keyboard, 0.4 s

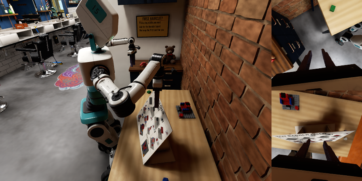R 99 514 688, 0 100 1, -12 1 -99, 58. L -59 600 1503, 0 100 0, -42 0 -91, 44. Base. Camera 819, -2 53 85, 100 5 0

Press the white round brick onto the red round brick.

R> a25 f9 s68 e16
